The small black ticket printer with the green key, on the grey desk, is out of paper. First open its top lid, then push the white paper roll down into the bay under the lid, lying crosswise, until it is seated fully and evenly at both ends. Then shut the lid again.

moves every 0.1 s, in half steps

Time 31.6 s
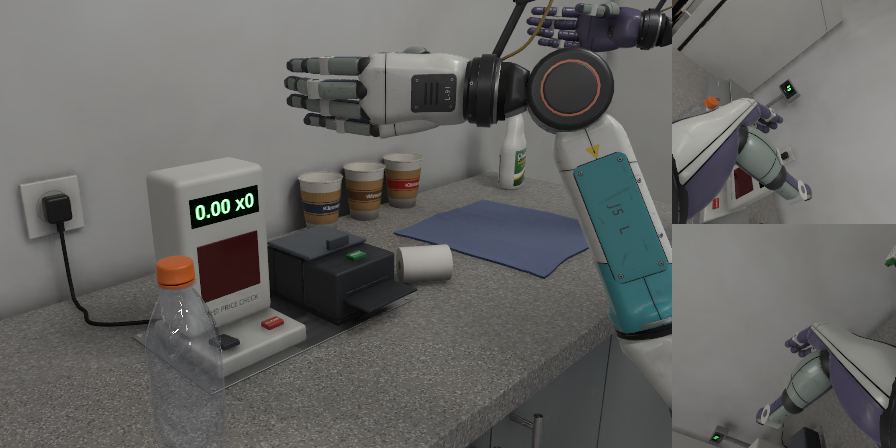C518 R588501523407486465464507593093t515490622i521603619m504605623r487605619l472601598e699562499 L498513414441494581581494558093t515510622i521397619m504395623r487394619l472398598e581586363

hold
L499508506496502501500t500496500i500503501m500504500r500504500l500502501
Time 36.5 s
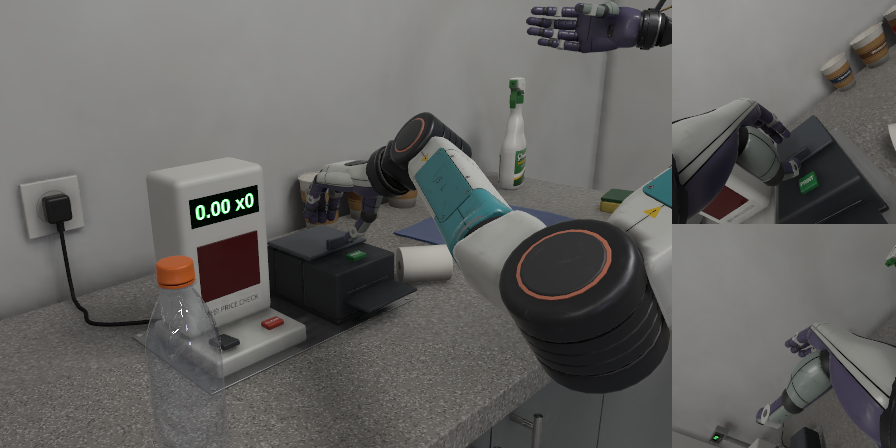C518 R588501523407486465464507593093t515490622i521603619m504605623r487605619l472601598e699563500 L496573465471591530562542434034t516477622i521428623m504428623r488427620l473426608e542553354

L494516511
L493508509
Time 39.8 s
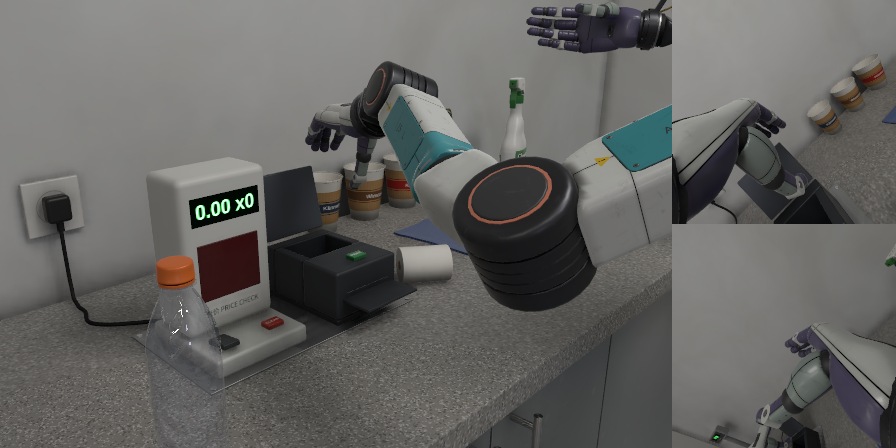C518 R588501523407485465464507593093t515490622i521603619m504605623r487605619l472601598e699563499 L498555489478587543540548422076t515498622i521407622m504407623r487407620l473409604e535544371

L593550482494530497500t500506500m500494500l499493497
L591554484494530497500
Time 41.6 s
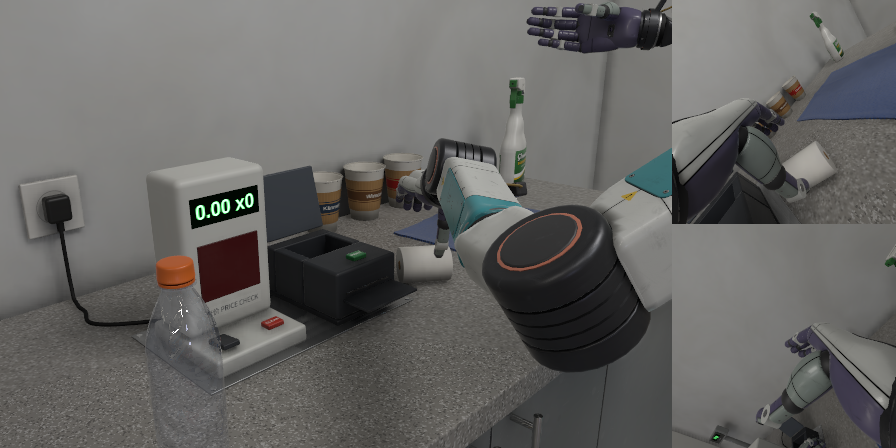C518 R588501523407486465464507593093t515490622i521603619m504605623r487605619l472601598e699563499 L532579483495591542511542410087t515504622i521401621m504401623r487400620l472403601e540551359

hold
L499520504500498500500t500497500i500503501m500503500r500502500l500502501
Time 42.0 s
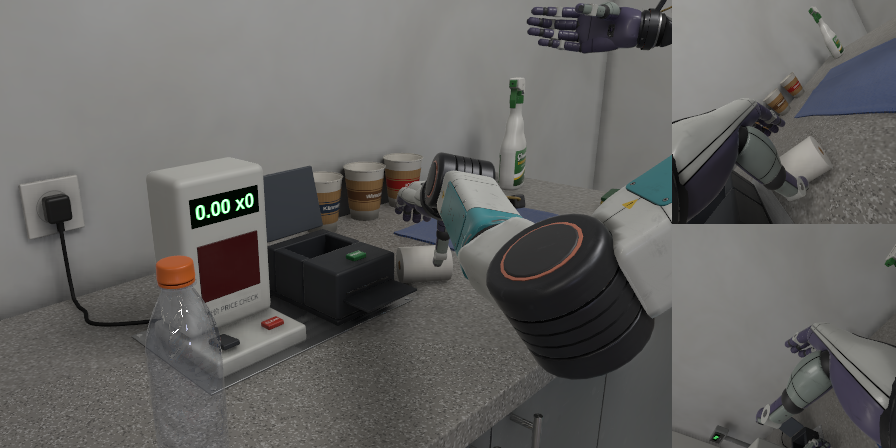C518 R588501523407486465464507593093t515490622i521603619m504605623r487605619l472601598e699563499 L532586484495591542512542410079t515500622i521406622m504406623r488404620l472406602e541554360

L498554512t500489500i500511502m500511500r500510499l500508503
L499546510t500490500i500511501m500511500r500510499
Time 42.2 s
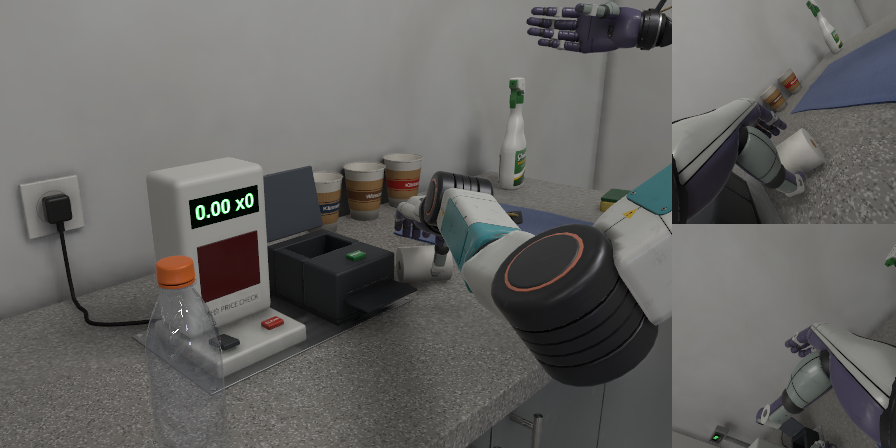C518 R588501523407486465464507593093t515490622i521603619m504605623r487605619l472601598e699563499 L532592486494591542513542410065t515493622i521412623m504413623r488411619l472411604e543556362

L499532506t500491500i500511500m500511500r500510500l501504502
L502516502i500510500m500511500r500510500l501505502
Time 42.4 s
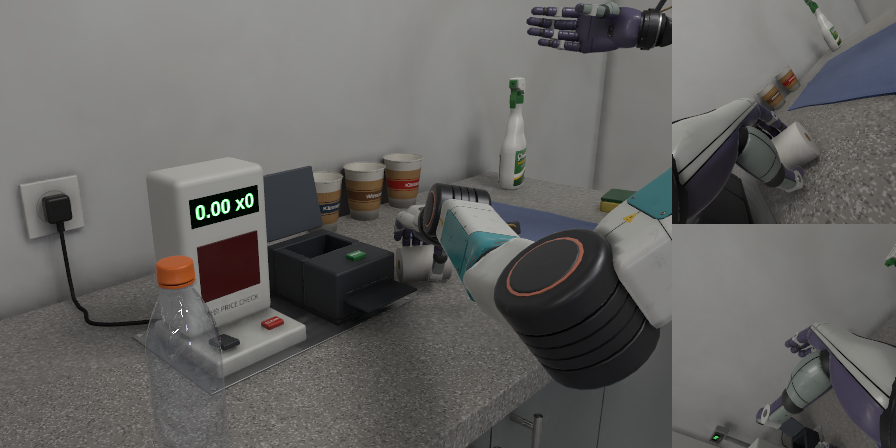C518 R588501523407486465464507593093t515490622i521603619m504605623r487605619l472601598e699563499 L532594487494591542513542410055t515488622i521418623m504418623r488417619l472413605e544558363

L500504500t500495500i500499500m500504500r500511500l500507502
Lt500501500i500501500m500501499r500505500l500508502
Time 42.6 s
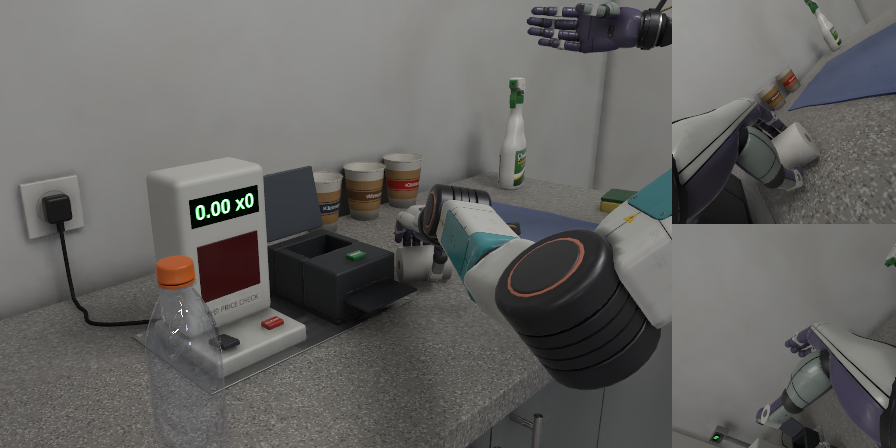C518 R588501523407485465464507593093t515490622i521603619m504605623r487605619l472601598e699562499 L532594487494590542513543410055t515488622i521418623m504419623r487421620l472418606e544558363

Lt500492499i500505500m500503499r500501500
Lt501483498i499510500m500505499r500502500
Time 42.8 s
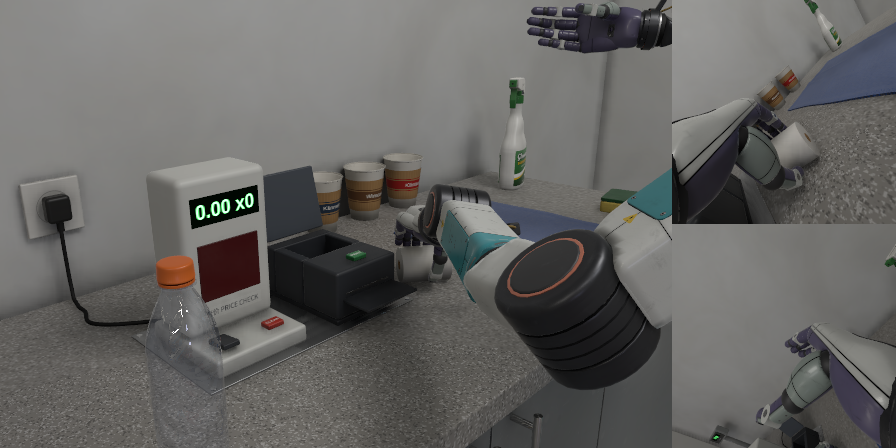C518 R588501523407486465464507593093t515490622i521603619m504605623r487605619l472601598e699563499 L532594487494590542513543410054t515488622i521419623m504419623r487420620l472421607e544558363

Lt501482497m500506499
Lt501480496i499514499m500510499l500501500
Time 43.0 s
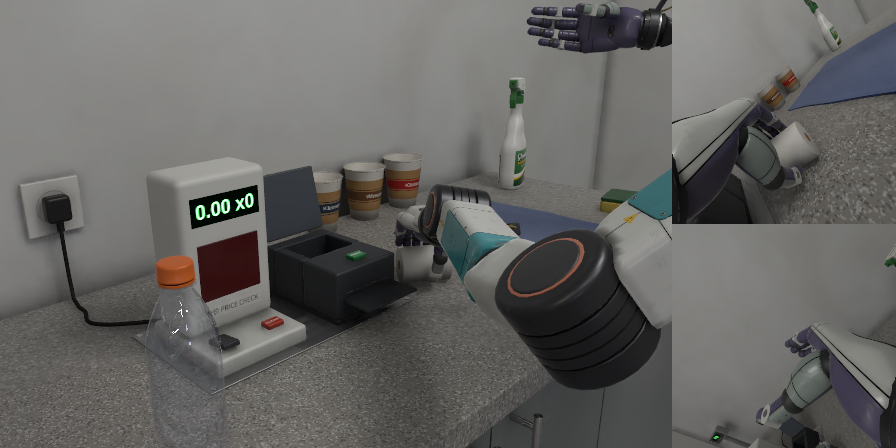C518 R588501523407485465464507593093t515490622i521603619m504605623r487605619l472601598e699563499 L532594487494590542513543410052t515486622i521419623m504419623r487420620l472422607e544558363

Ll500504501
hold
hold
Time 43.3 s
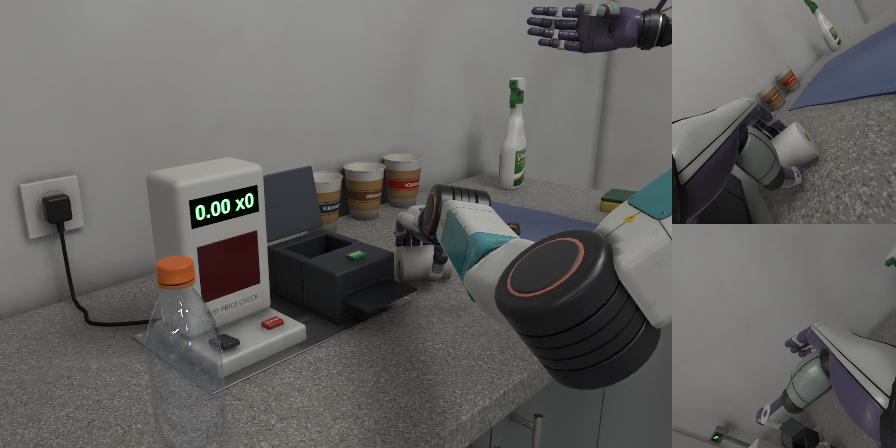C518 R588501523407485465464507593093t515490622i521603619m504605623r487605619l472601598e699563499 L532594487494590542513543410052t515486622i521420623m504420623r487420620l472425608e544558363

hold
hold
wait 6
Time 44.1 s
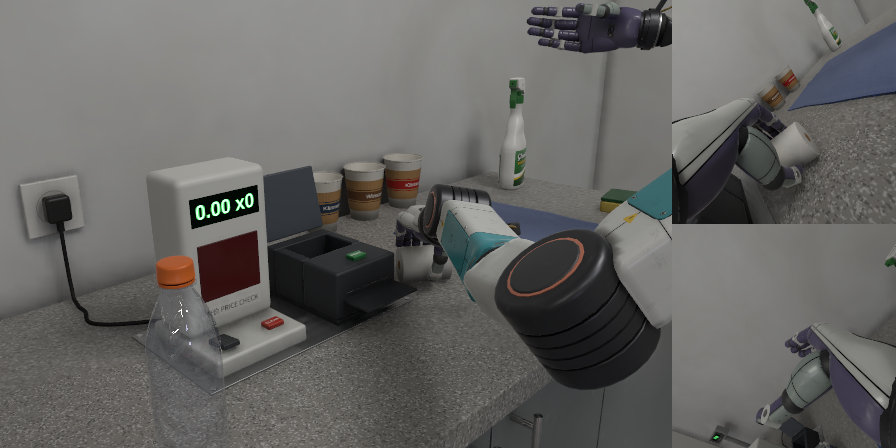C518 R588501523407485465464507593093t515490622i521603619m504605623r487605619l472601598e699563499 L532594487494590542512543410052t515487622i521420623m504420623r487420620l472425608e544558363

L500478498500498500500
L498452498498496500500
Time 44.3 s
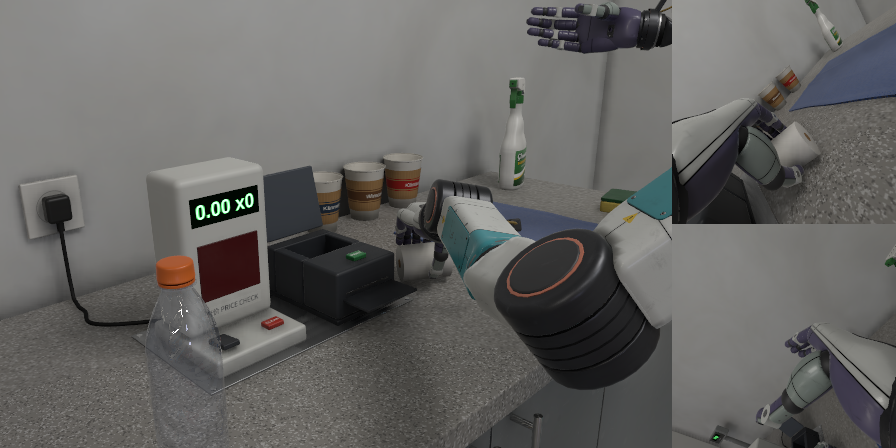C518 R588501523407486465464507593093t515490622i521603619m504605623r487605619l472601598e699563499 L532591486494591542513542410052t516487622i521420623m504420623r487420620l472426608e544558363

L490422499498494500500t499481496i500513499r500503499
L482406496498492500500e475464503
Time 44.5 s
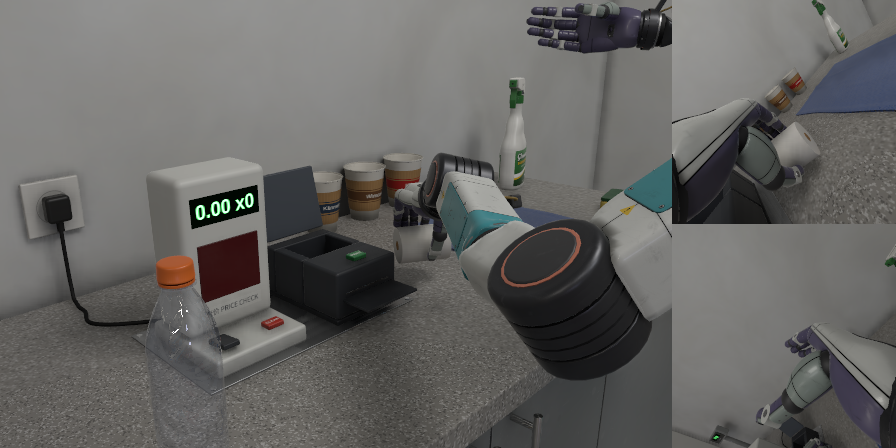C518 R588501523407485465464507593093t515490622i521603619m504605623r487605619l472601598e699563499 L531585486493591541515541410052t516487622i521420623m503420623r487421620l472426608e542555363

L467404491496484499500
L453416488494478497500
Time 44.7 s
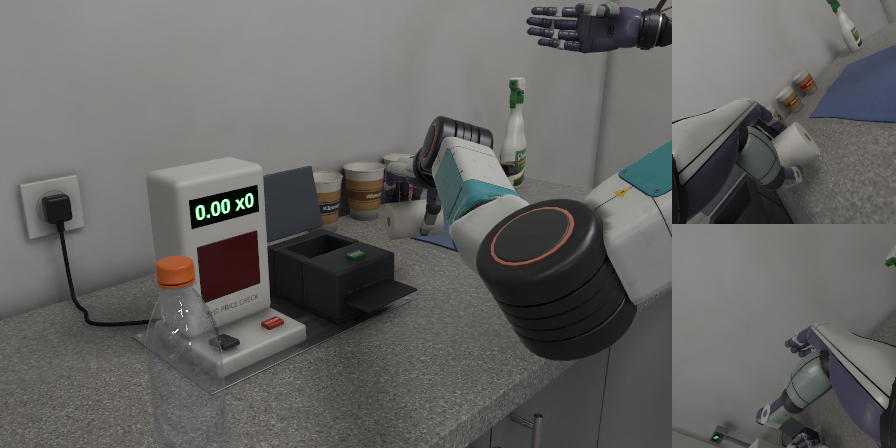C518 R588501523407486465464507593093t515490622i521603619m504605623r487605619l472601598e699562499 L526572485490592538523539411052t516487622i521420623m504420623r487421619l472426608e539551363

L440436484496472497500
L430458482496468499500
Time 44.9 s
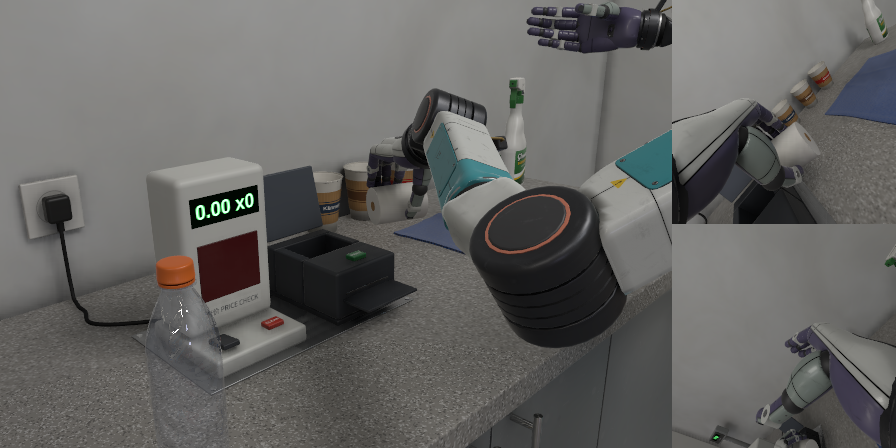C518 R588501523407485465464507593093t515490622i521603619m504605623r487605619l472601598e699562499 L518566483487593536533538414052t516487622i521420623m504420623r487421619l472426608e538549364

L426476480494466499500
L424488482494466497500
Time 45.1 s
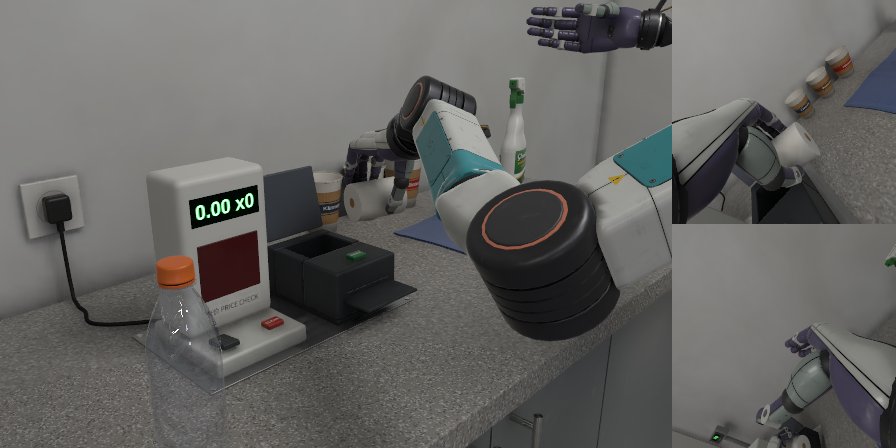C518 R588501523407486465464507593093t515490622i521603619m504605623r487605619l472601598e699562499 L510565481483593531544536418052t516487622i521420623m504420623r487421619l472426608e537548365

L422498481493466495500
L424504482489468494500t498480496m501509498r501502500
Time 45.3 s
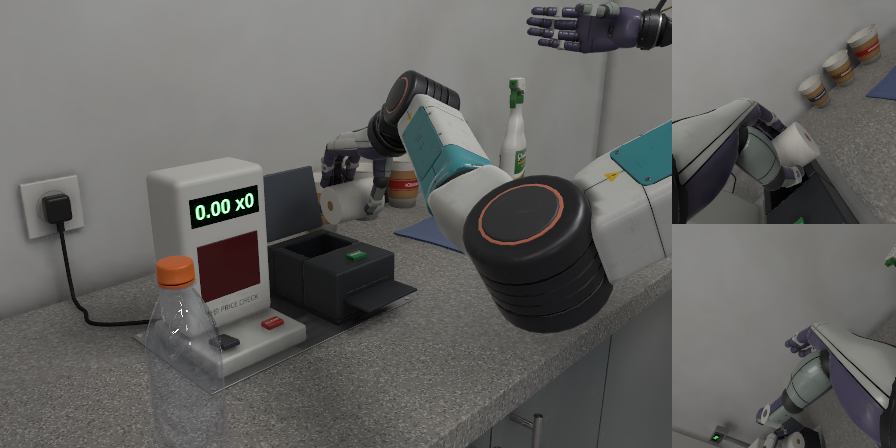C518 R588501523407486465464507593093t515490622i521603619m504605623r487605619l472601598e699562499 L501565478482595526556532423052t516487622i521420623m504420623r487421619l472426608e537548367

L434512483487476492500
L447516487489482492500
